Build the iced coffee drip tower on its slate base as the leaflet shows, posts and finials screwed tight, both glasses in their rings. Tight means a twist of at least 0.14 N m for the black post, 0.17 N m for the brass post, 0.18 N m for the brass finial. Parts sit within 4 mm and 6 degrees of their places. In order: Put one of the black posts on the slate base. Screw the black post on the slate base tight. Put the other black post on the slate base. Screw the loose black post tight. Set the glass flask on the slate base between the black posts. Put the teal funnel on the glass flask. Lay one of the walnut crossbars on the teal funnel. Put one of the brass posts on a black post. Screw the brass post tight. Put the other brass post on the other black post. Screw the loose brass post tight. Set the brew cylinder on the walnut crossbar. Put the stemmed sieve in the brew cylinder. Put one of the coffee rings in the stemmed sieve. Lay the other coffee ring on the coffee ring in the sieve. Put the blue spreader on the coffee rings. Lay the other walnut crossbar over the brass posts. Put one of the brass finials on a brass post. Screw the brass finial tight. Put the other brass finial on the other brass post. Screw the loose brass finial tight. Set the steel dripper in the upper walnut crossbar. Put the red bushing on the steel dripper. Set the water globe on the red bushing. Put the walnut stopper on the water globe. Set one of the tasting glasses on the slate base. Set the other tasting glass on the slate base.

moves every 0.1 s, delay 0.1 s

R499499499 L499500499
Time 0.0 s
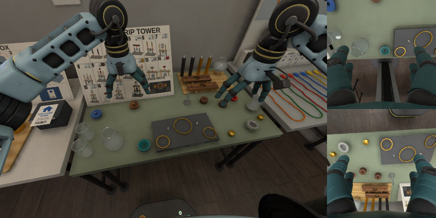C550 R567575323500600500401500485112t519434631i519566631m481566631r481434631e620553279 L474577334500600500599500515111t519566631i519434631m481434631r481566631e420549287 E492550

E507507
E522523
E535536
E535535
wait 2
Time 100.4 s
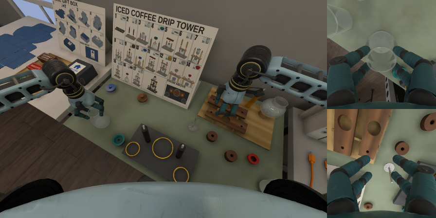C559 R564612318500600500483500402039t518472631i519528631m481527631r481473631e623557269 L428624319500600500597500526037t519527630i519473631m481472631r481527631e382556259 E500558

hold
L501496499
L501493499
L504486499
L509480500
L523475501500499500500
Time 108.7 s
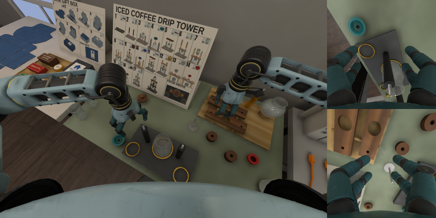C559 R564612318500600500483500402039t518472631i519528631m481527631r481473631e623557269 L470617301501600500572500569083t519550631i519450631m481450631r481549631e396560280 E500558

L449552483
L458547483
L470538486
L480529490
L489518494
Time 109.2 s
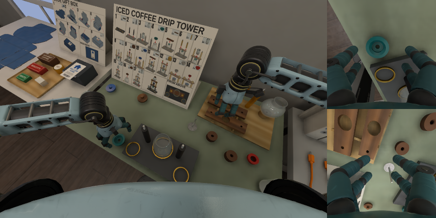C559 R565612318500600500483500402039t518472631i519528631m481527631r481473631e623557269 L454636296500600500571500570083t519550631i519450631m481450631r481549631e386563265 E500558

hold
L499503499500499500500
hold
hold
hold
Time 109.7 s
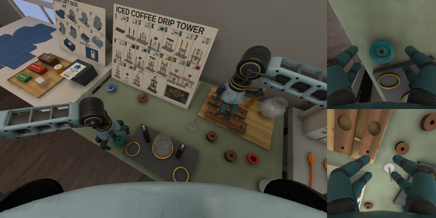C559 R564612318500600500483500402039t518472631i519528631m481527631r481473631e623557269 L452638295500600500570500571083t519550631i519450631m481450631r481549631e385563264 E500558

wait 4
L501510499t500488500i500513500m500512500r500488500
L501519499
L501522499t500488500i500512500m500512500r500488500
L501517499t500488500i500512500m500512500r500488500
L500510499t500488500i500512500m500512500r500488500
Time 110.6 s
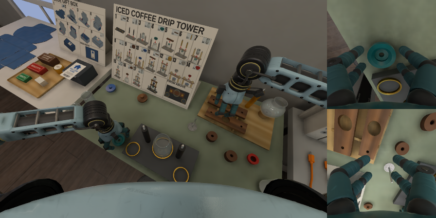C559 R564612318500600500483500402039t518472631i519528631m481527631r481473631e623557269 L453644295500600500570500571056t519536631i519464631m481463631r481537631e386566265 E500558

Lt500488500i500512500m500512500r500488500
Lt500498500i500503500m500503500r500497500
Lt500495498i500509498m500509498r500491498
Lt500490497i500516496m500516496r500484496
Lt500487496i500520494m500520494r500480494
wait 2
L500496499
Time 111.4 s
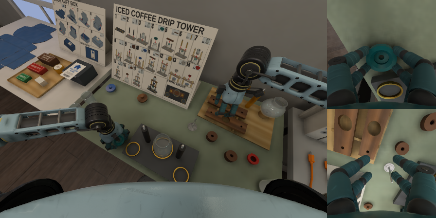C559 R564612318500600500483500402039t518472631i519528631m481527631r481473631e623557269 L453645295500600500570500571038t519527630i519472631m481472631r481528631e386566265 E500558

L501491499
L502481499e499491502
L504472499
L509457500
L515444500
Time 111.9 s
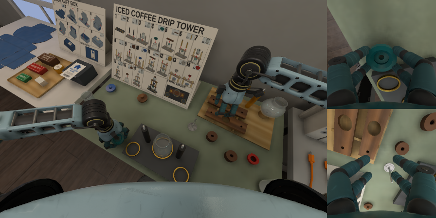C559 R564612318500600500483500402039t518472631i519528631m481527631r481473631e623557269 L454637295500600500570499571038t519527630i519472631m481472631r481528631e386563265 E500558

L522433499
L529427498
L536425496
L542427494e530477544
L549436491
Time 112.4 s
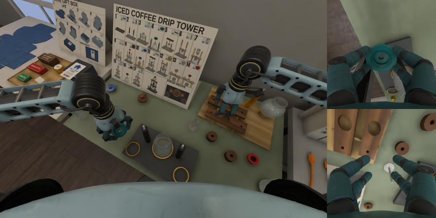C559 R564612318501600500483500402039t518472631i519528631m481527631r481473631e623557269 L465609295500600501570499571038t519527630i519472631m481472631r481528631e391556276 E500558

L555447487
L560464484
L563480482
L562499482
L558515482
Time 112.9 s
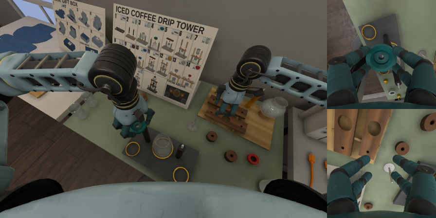C559 R564612318501600500483500402039t518472631i519528631m481527631r481473631e623557269 L488595290499600500570500571038t519527630i519472631m481472631r481528631e413550295 E500558

L549528485
L538536488
L525536492
L514531495
L506521497
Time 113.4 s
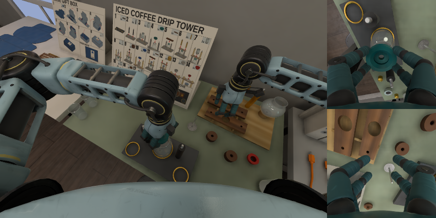C559 R564612318500600500483500402039t518472631i519528631m481527631r481473631e623557269 L503607286499600500571501571038t519527630i519472631m481472631r481528631e429555301 E500558

hold
hold
hold
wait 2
L499502499
L499504499
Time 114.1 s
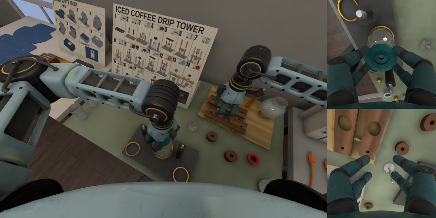C559 R564612318500600500483500402039t518472631i519528631m481527631r481473631e623557269 L504610285500600500570500571038t519527630i519472631m481472631r481528631e429557301 E500558

L499506499
L499507499
L499506500499500500500
L499506499
L499505499
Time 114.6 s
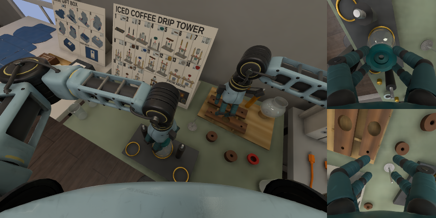C559 R564612318500600500483500402039t518472631i519528631m481527631r481473631e623557269 L504613286500600500570500571038t519527630i519472631m481472631r481528631e429558300 E500558

L499505499
L499504499
L499504499
L499504499
L499504499
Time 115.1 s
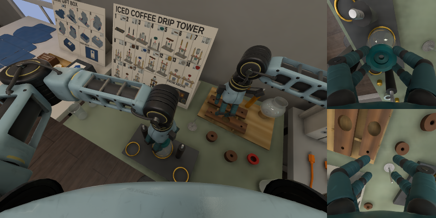C559 R564612318500600500483500402039t518472631i519528631m481527631r481473631e623557269 L504615285500600499570501571038t519527630i519472631m481472631r481528631e429559300 E500558

hold
hold
L499500499t499490498i501519495m501519495r501481495
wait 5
Lt500492499i501514497m501513497r501487497
Lt500498499i500504499m500504499r500496499
Lt500501500i500499500m500499500r500501500
Lt500503500i500497500m500497500r500503500
Lt500505500i500495500m500495500r500505500
Lt500511500i500489500m500489500r500511500
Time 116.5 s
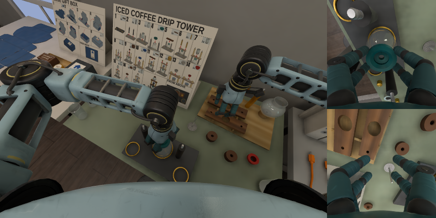C559 R564612318500600500483500402039t518472631i519528631m481527631r481473631e623557269 L504615285500600499570501571043t519529630i519470631m481469631r481531631e429559300 E500558

Lr500509500
Li500494500m500494500r500506500
Lm500499500r500502500
Lt500500501
hold
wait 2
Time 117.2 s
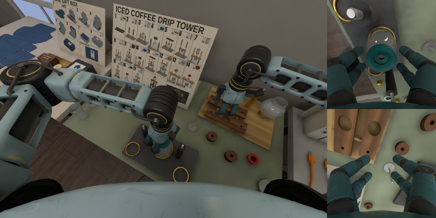C559 R564612318500600500483500402039t518472631i519528631m481527631r481473631e623557269 L504615285500600499570501571062t519539631i519461631m481461631r481539631e429559300 E500558

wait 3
R506506500500503500500t500493500i500507500m500508500r500492500 L498491499
R513514500500508500500t500481500i500519500m500520500r500481500 L497481499
R524525502500515500500t500475500i500525500m500526500r500475500 L491473502
R531532503501520500500r500480500 L483470507
R533535503501521500500 L466473518
R531533503501520500500 L450478529
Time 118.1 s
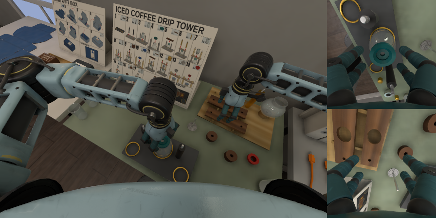C559 R572620319500600500467500406087t518448631i519551631m481551632r481450631e625558264 L500607287500600499571500571062t519539631i519461631m481461631r481539631e423555299 E500558

R525527502501517499500 L437488542
R519521502501513499500 L430497551
R512512501501509499500 L429506557501500501500
R506506500 L430512560
L431516561
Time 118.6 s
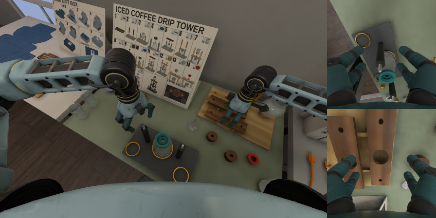C559 R581630320500600500449500414091t518446631i519553631m481554631r481447631e627559260 L476604305501600499571500571062t519539631i519461631m481461631r481539631e400554286 E500558

L433517560
L437516554
L444514546
L454511535
L465508525
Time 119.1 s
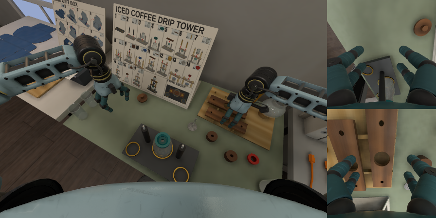C559 R581630320501600501448501415091t518446631i519553631m481554631r481447631e627559260 L452610327501600499571500571062t519539631i519461631m481461631r481539631e393555278 E500558

L479505515
L489502507
L496501502501500500500
hold
hold
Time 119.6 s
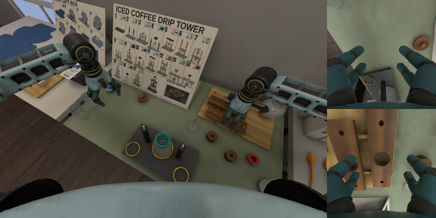C559 R581630320501600501448501415091t518446631i519553631m481554631r481447631e627559260 L445612332500600500571500571062t519539631i519461631m481461631r481539631e392556277 E500558

hold
hold
hold
L501499499
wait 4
R500514499t500512500i500488500m500489500r500511500
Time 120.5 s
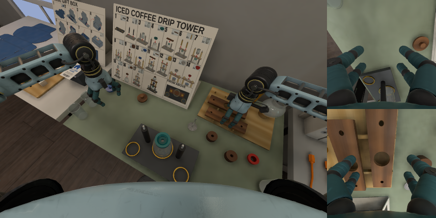C559 R581630320501600501448501415091t518446631i519553631m481554631r481447631e627559260 L445612332500600500571500571062t519539631i519461631m481461631r481539631e392556277 E500558

R500528499t500513500
R500533499500500501500t500512500i500489500m500489500r500511500 L500500499
R499527499t500512500i500489500m500490500r500511500
R500516499t500512500i500488500m500489500r500511500
Rt500512500i500488500m500489500r500511500
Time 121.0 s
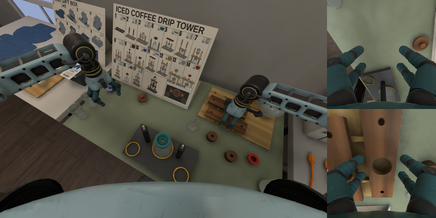C559 R581640320500600500448500415060t518463631i519539631m481540632r481460631e626562261 L445612332500600500571500571062t519539631i519461631m481461631r481539631e392556277 E500558

Rt501500500i500490500m500489500r500511500
Rt500503499i500495499m500497499r500503499
Rt500509498i500487498m500490498r500510498
Rt500515497i500481496m500483496r500518496
Ri500479495m500482496r500518496
hold
R500496499
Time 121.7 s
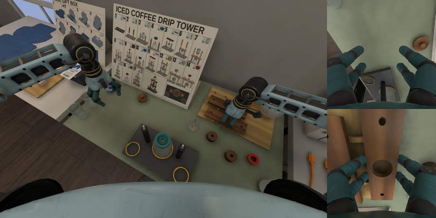C559 R581641320500600500448500415051t519468631i519534631m481534631r481467631e626563262 L445612332500600500571500571062t519539631i519461631m481461631r481539631e392556277 E500558

R500488499i500480496
R496478498
R489468496
R476460491
R459453485500499500500
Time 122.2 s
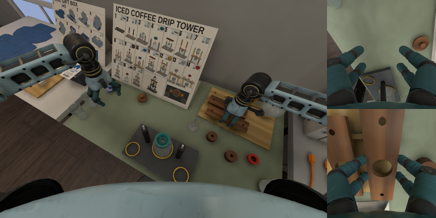C559 R580634320500600501448501415050t519468631i519534631m481534631r481467631e626561261 L445612332500600500571500571062t519539631i519461631m481461631r481539631e392556277 E500558

R443449479e491494521
R432448474500498500500e484494532
R426449471499498500500e478494541
R424451468499497500500
R423454466499497500500
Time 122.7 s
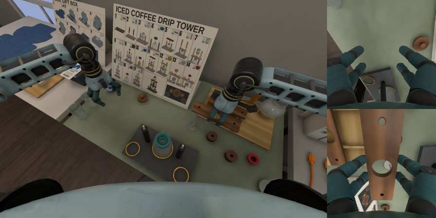C559 R553612310500600501450501414050t519468631i519534631m481534631r481467631e620558273 L445612332500600500571500571062t519539631i519461631m481461631r481539631e392556277 E500558

R422456463499497501500
R422460461499496501500
R421465458
R424475458499497501500
R430487461
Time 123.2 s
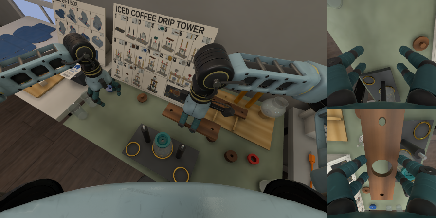C559 R522597295500600501453501412050t519468631i519534631m481534631r481467631e597555294 L445612332500600500571500571062t519539631i519461631m481461631r481539631e392556277 E500558

R441497468
R455504475499499501500
R470506484
R484505490
hold
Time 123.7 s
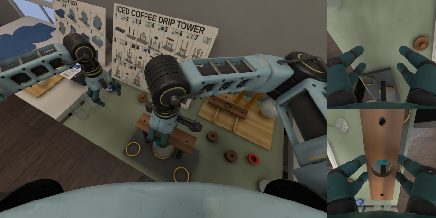C559 R505597286500600500455500411050t519468631i519534631m481534631r481467631e579555301 L445612332500600500571500571062t519539631i519461631m481461631r481539631e393556277 E500558

hold
hold
hold
R500501499
R501503500
R501505500
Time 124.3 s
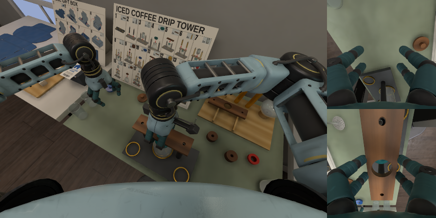C559 R504598285499600500455499411050t519468631i519534631m481534631r481467631e578555301 L445612332500600500571500571062t519539631i519461631m481461631r481539631e392556277 E500558

R501506500500499500500
R501507500
R501506500
R501506500
R501505499
